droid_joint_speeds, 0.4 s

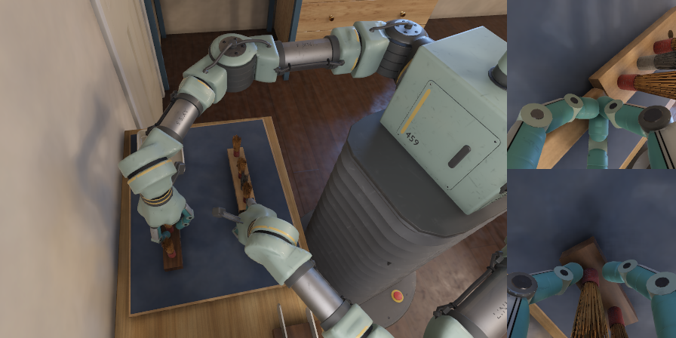R joints 90 21 -98 61 -117 99 84, 626 -162 50, 0 0 -100, -28 96 0, 22, tips 0 -18 147, 17 10 147, -16 9 147. L joints 74 17 -84 94 -107 72 -54, 448 -104 39, -14 -57 -81, -23 -78 59, 3, tips 0 13 147, 7 3 141, -7 4 141. Torso joints 318. Base. Camera 627 188 756, -29 -48 -83, -89 45 5

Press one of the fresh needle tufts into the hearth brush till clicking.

[0.00, 0.00, 0.00, -0.01, 0.00, 0.00, 0.00, 1.00, 0.000, 0.011, -0.002, -0.011, -0.008, 0.000, 0.009, -0.005, -0.002, 0.00, 0.00, 0.00, 0.00, 0.00, 0.00, 0.00, 0.99, 0.000, 0.000, 0.000, 0.000, 0.000, 0.000, 0.000, 0.000, 0.000, 0.000, 0.000, 0.000, 0.000]
